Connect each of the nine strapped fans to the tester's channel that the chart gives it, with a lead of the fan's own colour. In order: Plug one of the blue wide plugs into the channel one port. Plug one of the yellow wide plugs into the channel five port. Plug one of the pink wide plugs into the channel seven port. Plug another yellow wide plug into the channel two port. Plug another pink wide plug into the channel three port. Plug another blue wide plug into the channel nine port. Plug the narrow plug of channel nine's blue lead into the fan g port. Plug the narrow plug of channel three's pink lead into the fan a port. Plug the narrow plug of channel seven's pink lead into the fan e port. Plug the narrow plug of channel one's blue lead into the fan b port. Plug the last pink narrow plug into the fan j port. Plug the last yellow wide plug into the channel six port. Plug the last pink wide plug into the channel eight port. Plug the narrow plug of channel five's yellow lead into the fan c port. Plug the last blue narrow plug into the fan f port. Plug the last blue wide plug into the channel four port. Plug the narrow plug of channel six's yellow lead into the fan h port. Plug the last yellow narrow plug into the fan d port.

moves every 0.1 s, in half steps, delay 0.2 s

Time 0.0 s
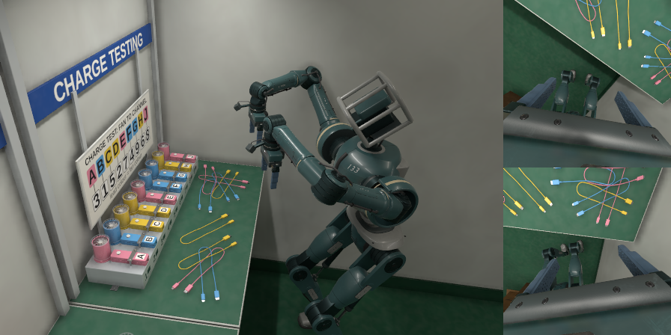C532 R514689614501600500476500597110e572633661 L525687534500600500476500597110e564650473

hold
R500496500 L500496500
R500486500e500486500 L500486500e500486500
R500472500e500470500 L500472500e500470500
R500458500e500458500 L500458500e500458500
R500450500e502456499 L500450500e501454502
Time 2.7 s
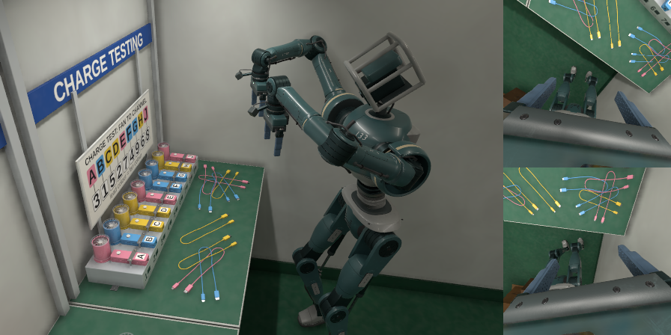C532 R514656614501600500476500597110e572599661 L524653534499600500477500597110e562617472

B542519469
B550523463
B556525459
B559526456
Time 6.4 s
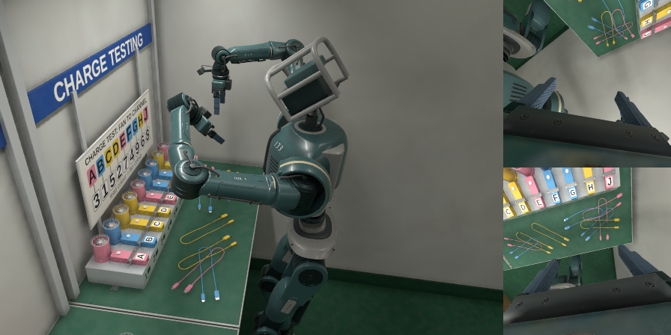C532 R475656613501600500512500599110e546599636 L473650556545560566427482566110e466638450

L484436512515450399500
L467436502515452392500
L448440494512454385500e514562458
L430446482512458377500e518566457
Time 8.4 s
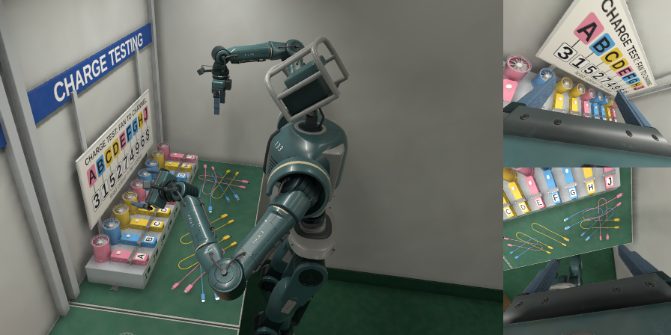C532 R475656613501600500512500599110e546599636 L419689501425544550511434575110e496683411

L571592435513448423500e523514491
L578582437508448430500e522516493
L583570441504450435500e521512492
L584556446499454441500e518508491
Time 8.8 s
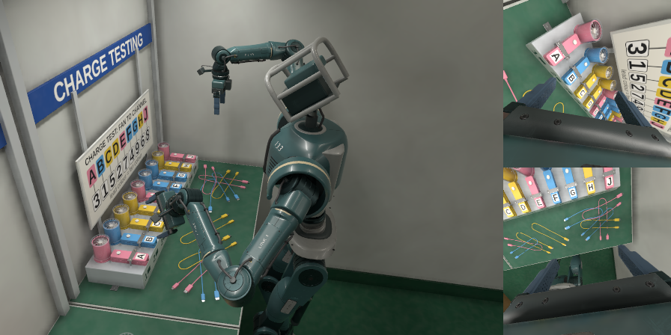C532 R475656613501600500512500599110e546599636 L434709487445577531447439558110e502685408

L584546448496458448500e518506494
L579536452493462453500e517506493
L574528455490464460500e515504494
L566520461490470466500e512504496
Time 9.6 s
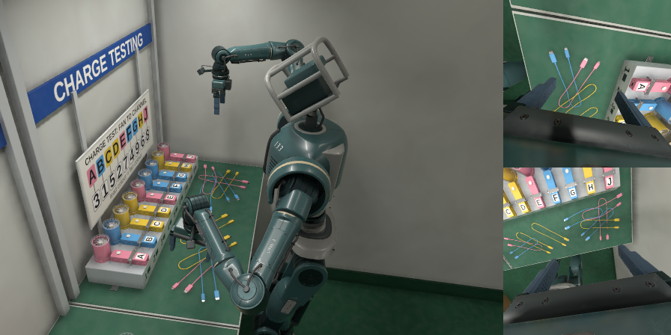C532 R475656613501600500512500599110e546599636 L464722468491599505402490518110e509687405

L522502486494492489500e504502499
L513502491497494492500
hold
L502500499
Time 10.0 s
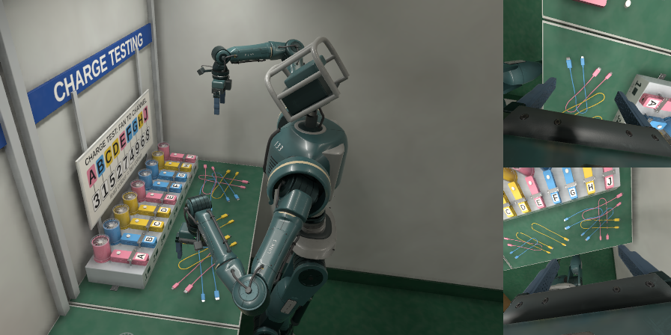C532 R475656613501600500512500599110e546599636 L470723465500600500401500511110e510687404

hold
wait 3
R499502498498502501500
R500502497494508502500
R501504494491512502500
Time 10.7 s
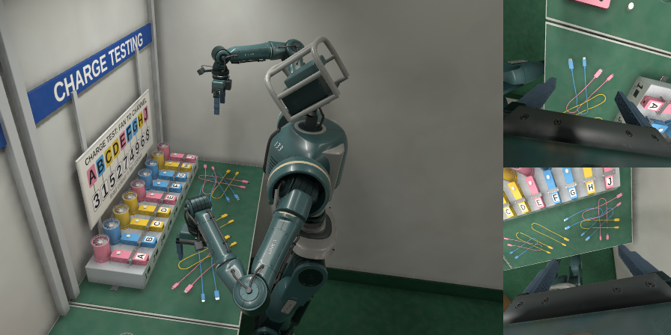C532 R475656613500600500512500599110e546599637 L470723465500600500401500511110e510687404

R500504493488516504500
R497506490485520503500e512508506
R498506487481526504500e515508507
R497506485478530504500e517510510
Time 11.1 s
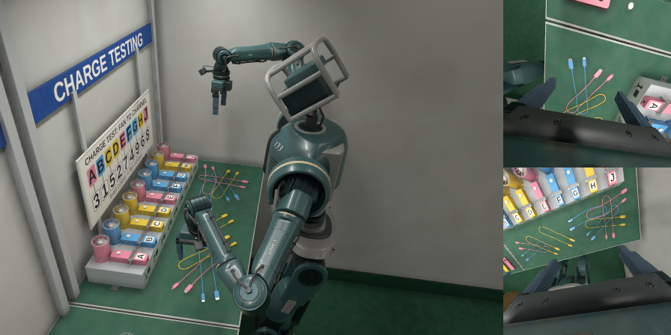C532 R475657611498600491523509597110e548601638 L470723465500600500401500511110e510687404

R495506484474534505500e518514514
R493504480470540503500
R491502477467544502500
R489500476461548501500e523526518
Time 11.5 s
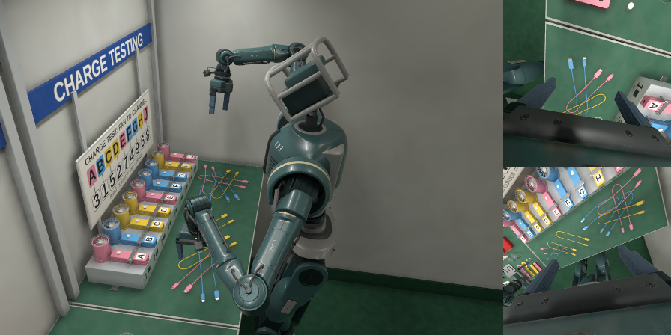C532 R474658607491596474546527584110e552604641 L470723465500600500401500511110e510687404

R487496475456552498500e526526518
R485494473451554494500e523530521
R480492473446556490500e521536522
R477488475438560486500e522542523
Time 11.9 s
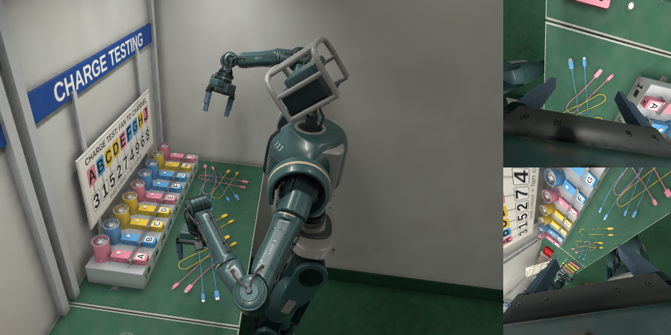C532 R471657602479585451573547550110e557609645 L470723465500600500401500511110e510687404

R472486479430564479500
R464488482418568473500
R456498490409570468500
R450512500402570461500
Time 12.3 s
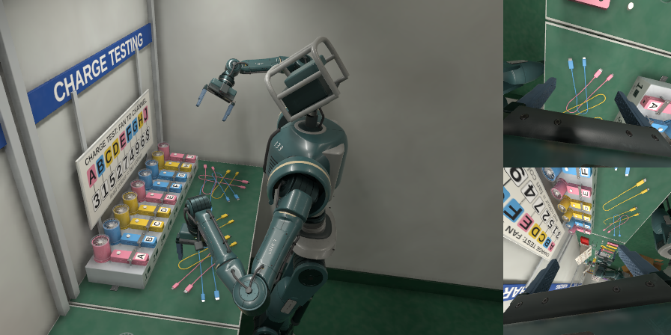C532 R465655597460558429589543486110e561620650 L470723465500600500401500511110e510687404

R448528506397568451500
R446548508395564445500
R446570508395560438500
R450588502395558428500
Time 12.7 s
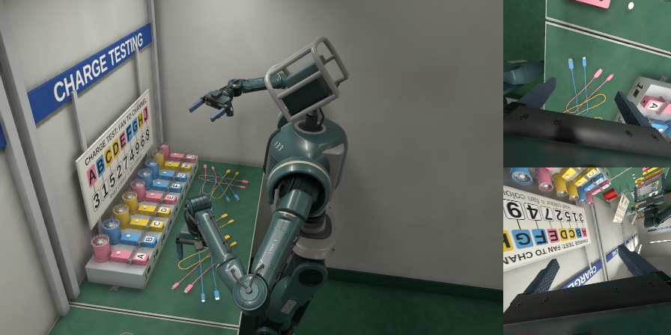C532 R454660597436520426571480432110e562638655 L470723465500600500401500511110e510687404

R456596495395554421500
R463590490396548420500
R468574491403544425500
R474560492409540430500
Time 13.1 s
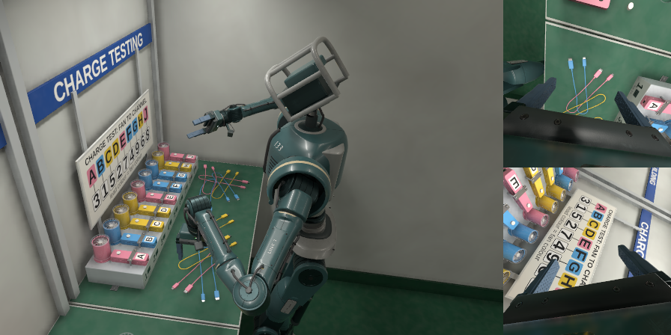C532 R445679596417512445513409461110e558659656 L470723465500600500401500511110e510687404

R480556493414538434500
R484554489415538436500
R488554484419538438500e476542491
R495552479421538439500e473534490
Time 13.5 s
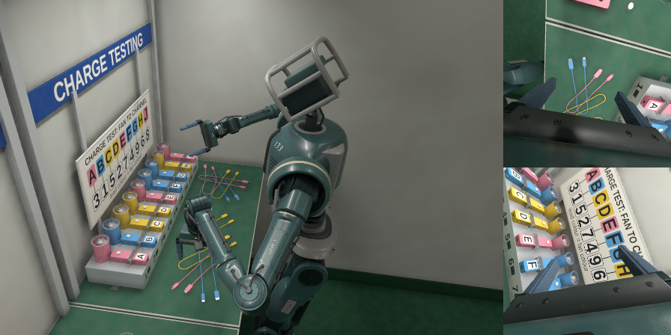C532 R440691594412524458463411528110e553668655 L470723465500600500401500511110e510687404

R498552477425540441500e470528490
R504552475429542441500e470526490
R508550474433542443500e472526489
R513546473436544443500e472524489
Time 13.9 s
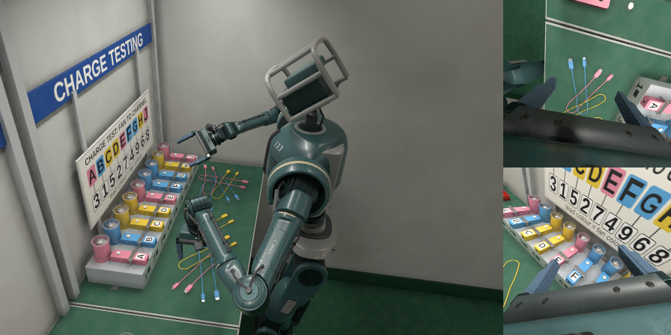C532 R439702589416541465449463578110e546675652 L470723465500600500401500511110e510687404

R518544474441546444500e471522487
R523542473447548445500e471520487
R526538471451548447500e469520485
R530536470455548449500e468516484
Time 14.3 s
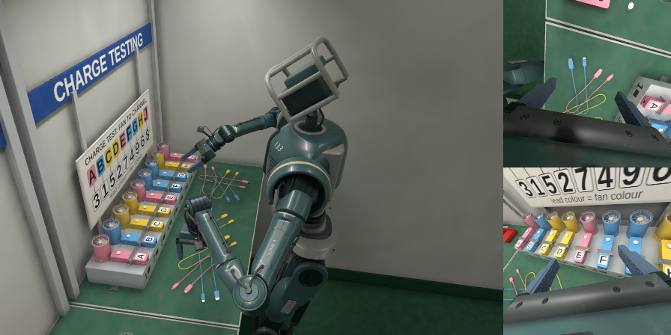C532 R443712584426560469476519595110e540680650 L470723465500600500401500511110e510687404

R533534471459548451500e471516484
R536530471464550452500e471516484
R539526472470550453500e468514484
R538522474474548455500e470512483
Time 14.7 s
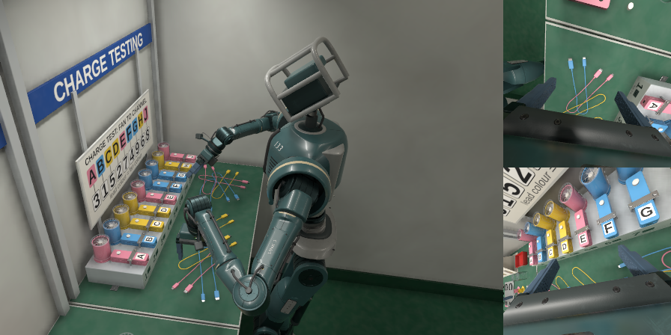C532 R450719577442576472522548585110e534683647 L470723465500600500401500511110e510687404

R541518478478546457500e471510484
R542516479483546460500e471508484
R541512482487544462500e473508483
R540510483491544464500e473508483
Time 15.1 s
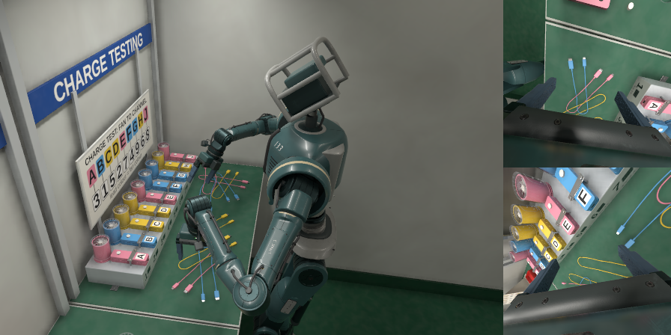C532 R459723572459588476563546562110e528685643 L470723465500600500401500511110e510688404

R539506486496542468500e474506485
R539504489499540471500e475506483
R538502492500538473500e479504485
R535500494502534476500e479504485
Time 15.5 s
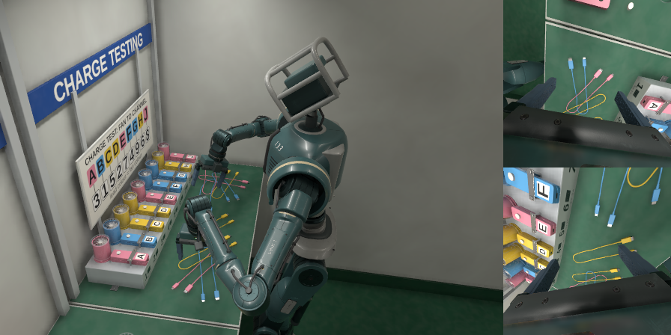C532 R467725569475595482588530537110e523687640 L470723465500600500401500511110e510687404

R531498495505532479500e479504485
R528498497506530481500e481502487
R526498498505528484500e482500489
R524496499507524485500e484500489
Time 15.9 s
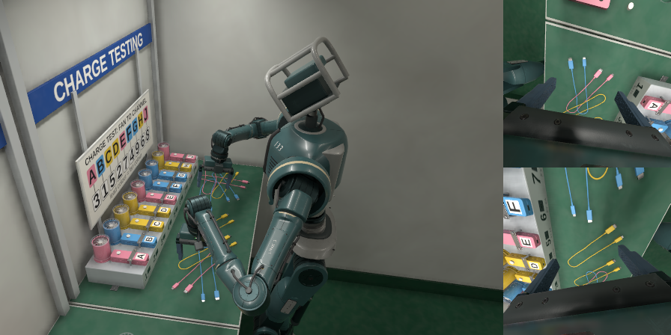C532 R474724568488599489598514515110e518688637 L470723465500600500401500511110e510687404

R523494501506520488500e486498491
R518496501507518490500
R516498501507516492500
R513496501505514494500
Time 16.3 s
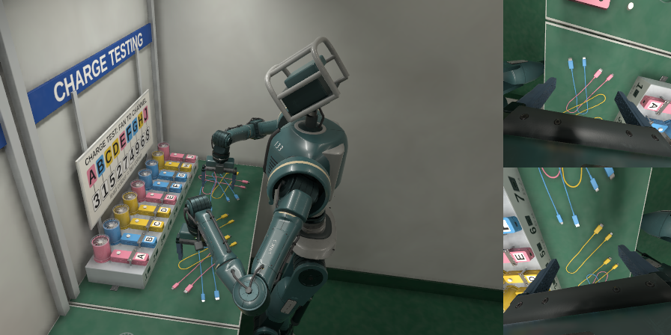C532 R479724568496600496600504499110e516688635 L470723465500600500401500511110e510687404

R510496500505510494500
R507498502504508495500
R504498502503506498500
hold
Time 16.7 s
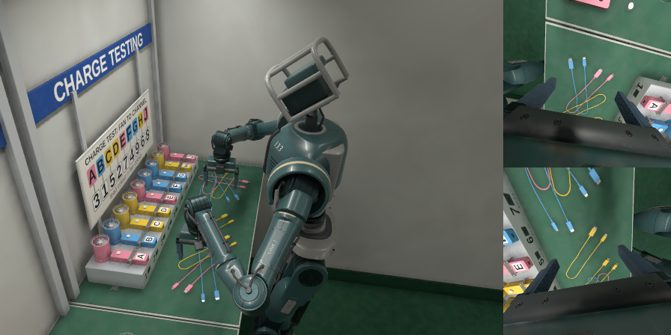C532 R481723569500600499600500491110e514688634 L470723465500600500401500511110e510687404

R502500499
hold
hold
R500502500500484500460 L510514500500498500460
R500506500500466500460 L523532501500496500460
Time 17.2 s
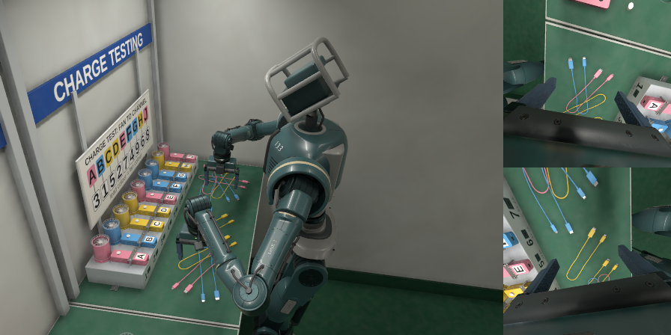C532 R481723569500600500599500489110e514688633 L470723465500600500401500511110e510687404

R500510500500440500460 L540560498498492501460
R500514500499420498460 L552582496500488503460
R500518500499408498460e501482512 L548596497501490502460
R500518500499404498460e500484510 L536598498500492500460
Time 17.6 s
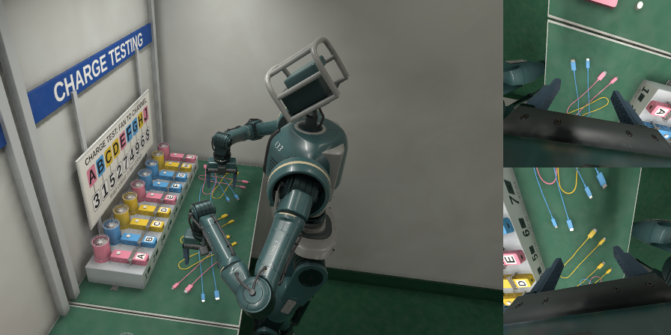C532 R481724569500600500598500521084e514687634 L476732465500600500400500507085e517688401

R500516500500404500460e499484508 L519578499500496500460
R500518500500404500466 L507552500500498500466
R500516500498404501500 L500524500
R500518500499404498500
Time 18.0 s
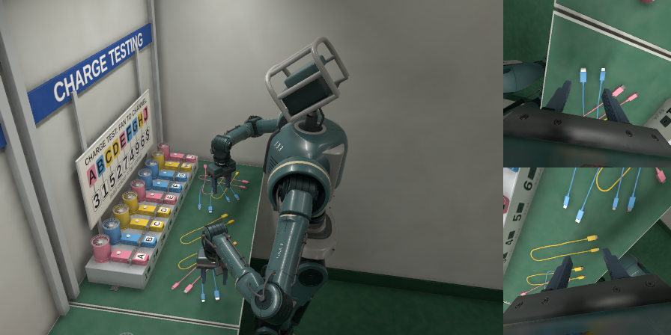C532 R481728568500600500561500579048e514683636 L482750464499600500400499502049e523691401

R500518500499404498500
R500518500500404500500 L500500500
R500516500500404500500
R500516500500404500500
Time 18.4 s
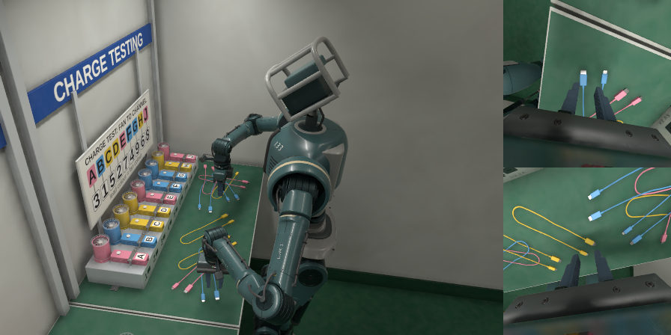C532 R481732568500600499496501600027e514682637 L482752464499600500400499501029e523691402

R500518500499402498500e494484505
R501516502500404500500
R500516500500404500500
R500518500500404500500
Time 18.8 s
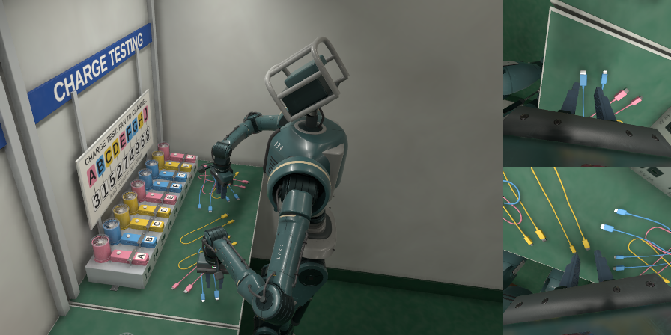C532 R481736568500600499432501573027e512679638 L482752464499600500400499501029e523692402

R500518500500404500500
R500516500499404498500
R500516500499404498500
R502518499500404500500e490484500
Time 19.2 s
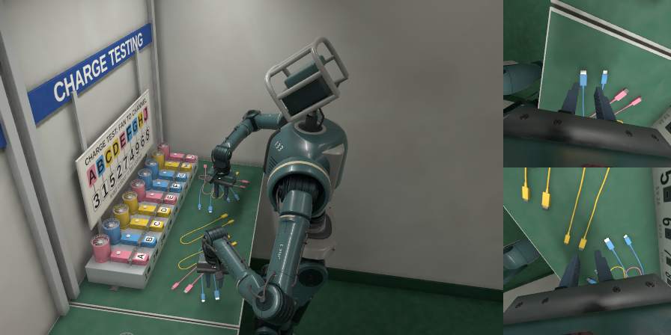C532 R482739568500600499401500512027e512678638 L482752464499600500400499501029e523692402

R500518500500404500500e489486498
R500516500500404500500e492488499
R500516500500404500500
R500516500500404500500
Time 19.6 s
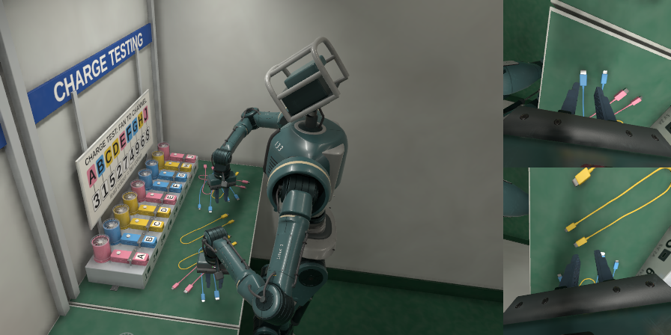C532 R481743568500600500416500445027e510675637 L482752464499600500400499501029e523692402

R500518500500404500500
R500518500500404500500
R500516500500404500500
R500516500499402498500
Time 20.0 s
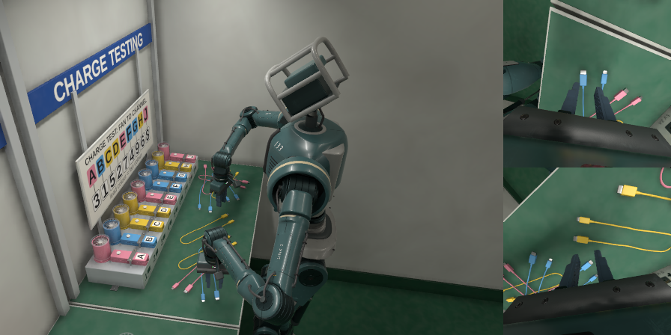C532 R482747568500600500472500404027e508674637 L482752464499600500400499501029e523692402

R500518500499404498500
R500516500500410500500
R500512500500430500500e489488496
R500508500500452500500
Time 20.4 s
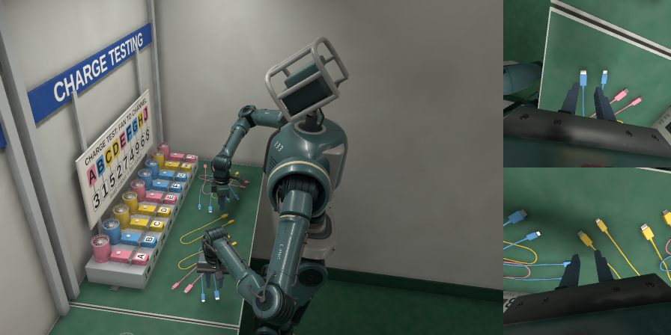C532 R482751568500600500540500408027e506672636 L482752464499600500400499501029e523692402

R500504500500476500500
R500502500500492500500
hold
hold
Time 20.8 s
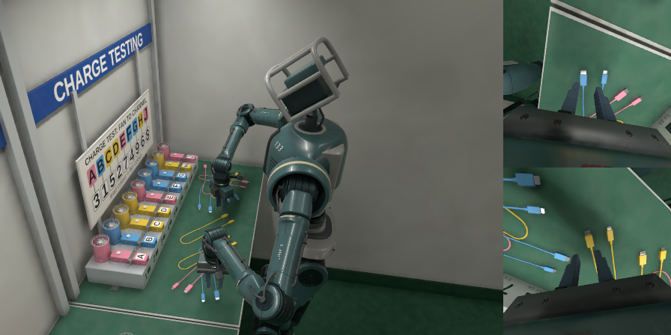C532 R482752568500600500566500424027e505671635 L482752464499600500400499501029e523692402

R512506499 L508508504502502499500
R522516499 L513518508
R520526500 L510528507
R510532500500498500500 L504532502
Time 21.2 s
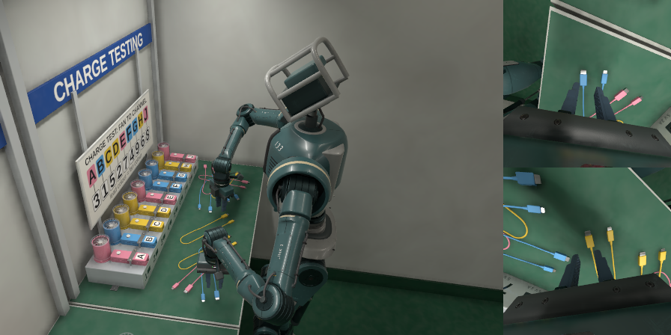C532 R483753568500600500566500425027e506672635 L483753465500600500400500502029e524692402

R503536500 L500534500
R500536500 L500534500
R500534500 L500530500
R500528500500500500472 L500526500500500500472
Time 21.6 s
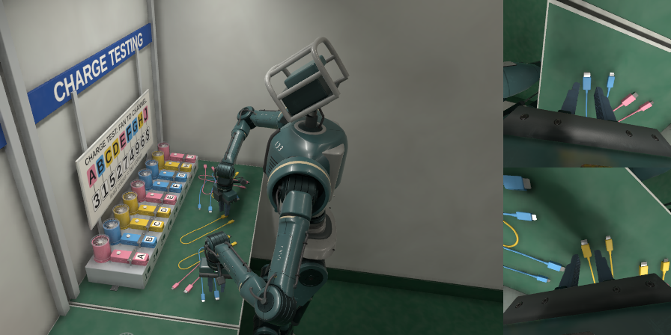C532 R485760568500600500566500425027e506675634 L484760465500600500400500502029e525695403

R500516500 L500516500
R500506500
hold
R498500504500502500500 L500498500500502500500
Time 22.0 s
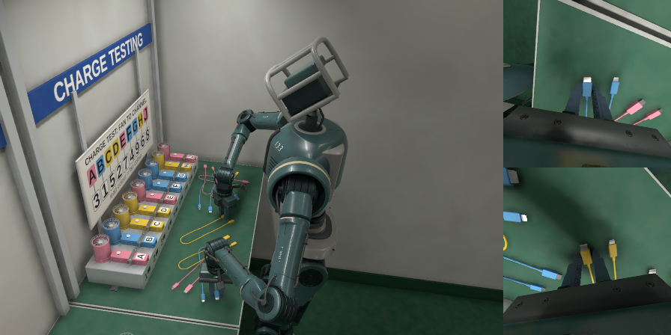C532 R485764568500600500566499425016e506677633 L484764465500600500400500502015e526696404

R494486502500510500500 L497484502500510500500
R489466498500524500500 L488464504500522500500
R480446497501548502500 L467448509500546500500
R473442497501572502500 L446444518500570500500
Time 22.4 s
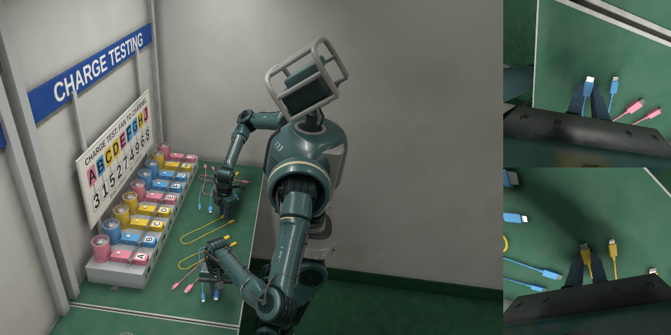C532 R485762568501600500562499422015e506676634 L484762466500600500400500507015e524695404

R470462497500588500500 L425464526500588500500
R472486496500596500500 L413486530500596500500
R474500495500600500500 L407498532500600500500
R474502495501602502500e497516490 L404502531501602502500
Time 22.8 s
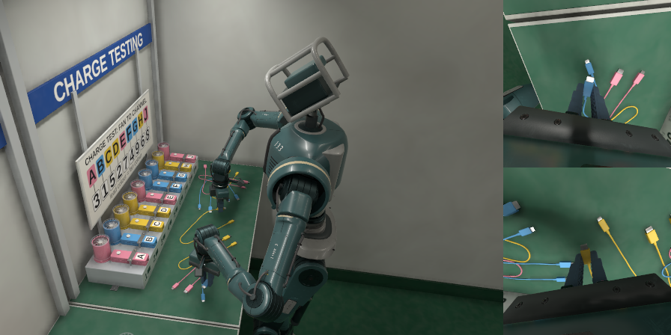C532 R479753567500600500513500401015e506676634 L471753470500600500418500557015e512696409

R472502496501600502500e496512491 L404502531501602502500
R472500496501600502500 L404502531501598502500
R473500497498602501500 L411506528501578502500
R473500497498602501500 L421508521501552502500
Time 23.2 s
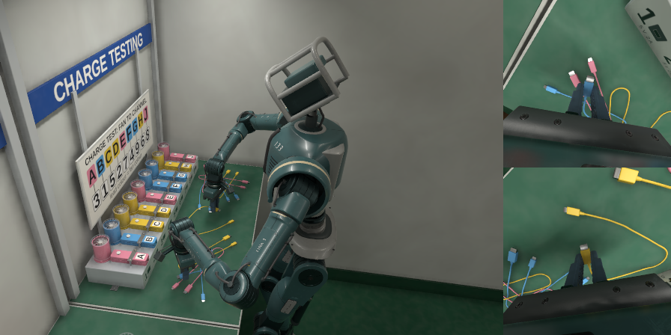C532 R473753566500600500443500418015e505679632 L451753476501600500477500597015e497696420

R472502496501602502500 L435510513501528502500
R472502496501600502500 L453508507500512503500
R472500496501600502500 L477506502
R474500495500602500500
